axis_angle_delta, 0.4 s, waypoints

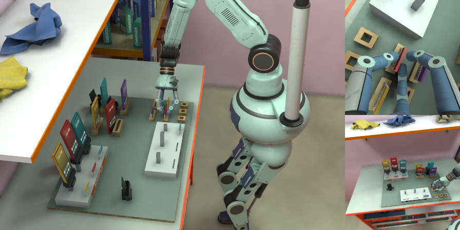R 384 5 47, 14 61 -78, 97 -23 0, 17, tips 0 -16 146, 14 8 147, -14 8 146. Base. Camera 514 1472 1231, -9 -77 -63, -99 11 0

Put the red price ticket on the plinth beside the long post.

position: 0.0 0.0 -0.3; rotation: -0.77 -0.46 -0.44 0.1; gripper: 1.7; thumb: 0.0 0.0 0.0; index: 0.0 0.0 0.0; middle: 0.0 0.0 0.0
